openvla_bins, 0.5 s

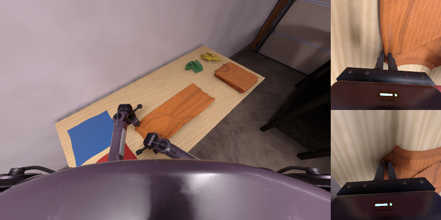R -72 245 743, -1 43 90, -64 -70 33, 11. L -208 106 828, 14 52 84, 64 60 -48, 11. Base. Head 0 58. Camera 1577, 0 -53 -85

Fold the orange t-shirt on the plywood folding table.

125 124 130 128 129 128 17 131 131 127 128 128 128 17 128 128 128 128 128
